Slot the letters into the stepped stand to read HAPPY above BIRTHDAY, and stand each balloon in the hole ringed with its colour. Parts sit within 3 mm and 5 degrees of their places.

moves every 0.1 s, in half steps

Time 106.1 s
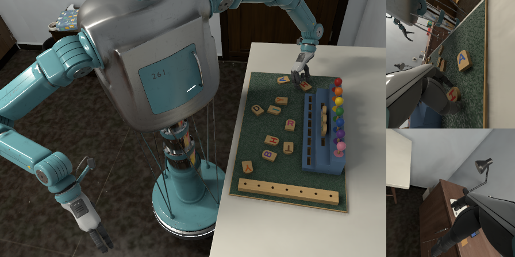C551 R408711340500600500553500415096t515488623i521606624m504606625e335658401 L589764520526591469577500564027t515482624i515424625m507456574e557663538

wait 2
L500502500t500495500i500505500
hold
L500502500i500505500
Lt500496500i500506500
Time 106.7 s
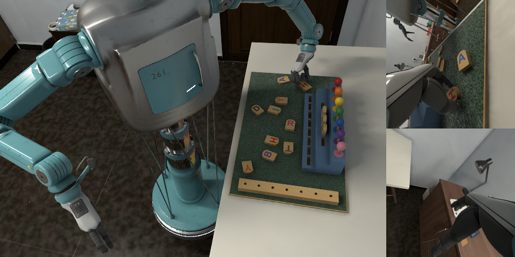C551 R408711340500600500553500415096t515488623i521606624m504606625e334658401 L589764520526591469577500564022t515478624i515427626m507456574e557663538

Li500506500
Lt500497501i500507500
Lt501498500i501505499
L502500500t501493499i502509498m500500498
L502486500500498500500t501488497i502513496m500500497
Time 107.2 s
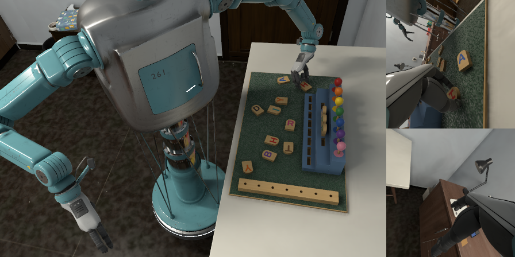C551 R408711340500600500553500415096t515488623i521606624m504606625e334658401 L589764520526591469577500564019t515477625i515430626m507456574e557663538

L502468500496496501500t501489497i501511497m500500497
L501456496484482512500t500493499i500506499m500500497
L499456492470466526500t500495499i500504499m500500497
L502460488461456533500t501494499i501505499m500500497
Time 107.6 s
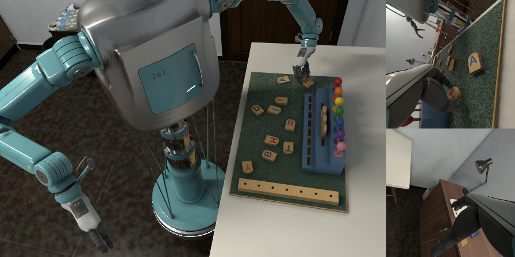C551 R408711340500600500553500415096t515488623i521606624m504606625e335658401 L589757519524590465570509570019t515477624i515430625m507456570e557660540

L502464484459452535500t501493498i501507498m500500497
L503468480457450537500t501491498i501509498m500500497
L501470478455450536500t500490498i501510498m500500497
L499474476457450537500t501489498i502511498m500500497
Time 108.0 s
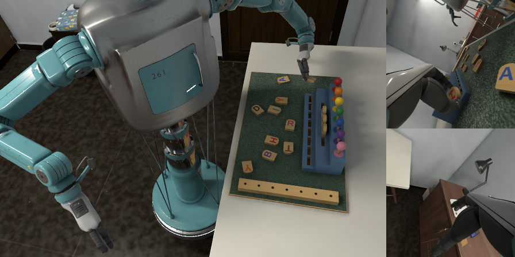C551 R408711340500600500553500415096t515488623i521606624m504606625e334658401 L590749514517580443532550581019t515477624i515431625m507456566e551671540

L499478474457450537500t501487497i502512497
L499480474457450537500t500490498i501510498m500499498
L499482474457450537500t501491498i501509498
L500484472457450537500t500495499i500504499e475500525
